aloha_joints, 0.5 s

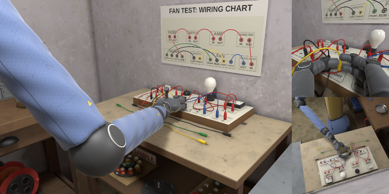R joints 14 33 -32 83 5 -1 127, 944 -278 67, 94 31 -14, 31 -95 0, 2, tips 0 -15 158, 15 7 160, -15 12 159. Torso joints 920. Base. Camera -93 -909 496, 75 58 -32, 60 -80 -4
[0.243, 0.579, -0.565, 1.451, 0.086, -0.014, 2.208, 0.01, 0.000, -0.015, 0.158, 0.015, 0.007, 0.160, -0.015, 0.012, 0.159, 0.920, 0.000, 0.000, 0.000]

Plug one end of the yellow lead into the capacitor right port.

[0.245, 0.569, -0.567, 1.425, 0.087, 0.005, 2.204, 0.00, 0.000, 0.001, 0.148, 0.015, -0.008, 0.151, -0.015, -0.001, 0.153, 0.920, 0.000, 0.000, 0.000]
